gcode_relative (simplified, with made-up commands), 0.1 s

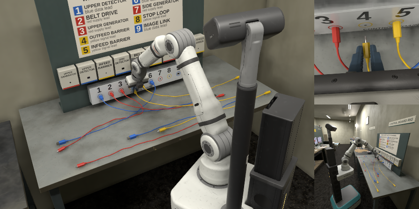R 675 -236 78, 45 -23 -86, -46 -89 0, 13. Base. Camera -336 871 936, 52 -66 -54, -81 -59 -6

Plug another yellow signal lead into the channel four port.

G91 G1 X1.8 Y-1.3 Z0.3 A0.3 B0.4 C0.0 S0.0
